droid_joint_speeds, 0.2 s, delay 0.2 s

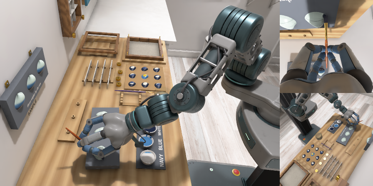R joints 31 -80 44 99 34 -9 -11, 714 209 107, 82 9 -56, 33 73 60, 13, tips 0 -15 157, 15 0 157, 0 17 157, -15 0 157. Torso joints 574. Base. Camera 563 620 670, 1 -77 -64, -99 -7 8

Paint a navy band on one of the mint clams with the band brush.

[0.13, 0.00, -0.08, 0.12, -0.08, -0.09, -0.06, 1.00, 0.000, 0.000, 0.000, 0.000, 0.000, 0.000, 0.000, 0.000, 0.000, 0.000, 0.000, 0.000, 0.000, 0.000, 0.000, 0.00]
